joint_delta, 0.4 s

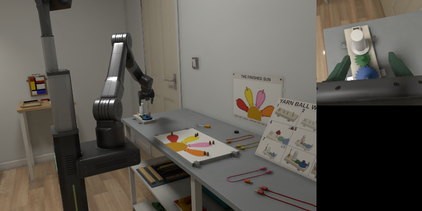R joints -53 48 75 31 26 126, 467 532 136, 16 58 -80, 98 -16 8, 77. Torso joints 472. Base. Camera -235 -1289 551, 39 89 -22, 91 -41 -6

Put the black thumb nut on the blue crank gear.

R592474512474592321500
